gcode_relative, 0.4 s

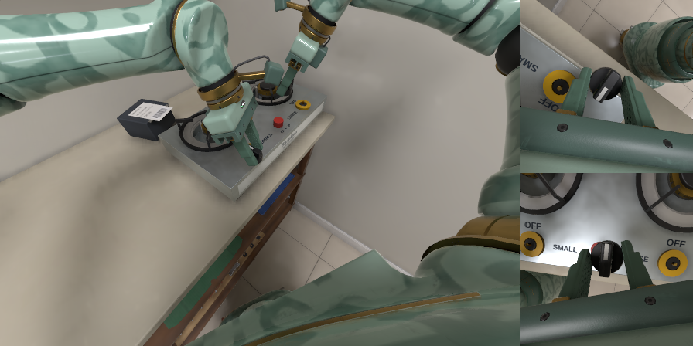R 567 -257 183, 24 28 -93, 75 -66 0, 36. L 417 -114 139, -23 -29 -93, -80 59 2, 36. Base. Camera 177 -29 406, 55 -23 -80, -38 -92 0

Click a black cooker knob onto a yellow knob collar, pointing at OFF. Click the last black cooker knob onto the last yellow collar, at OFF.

T1 G91 G1 X22.1 Y-65.8 Z-31.0 A-0.1 B0.0 C-0.4 S24.2
T2 G91 G1 X51.9 Y-7.0 Z-7.1 A-0.2 B-0.2 C-1.4 S23.9
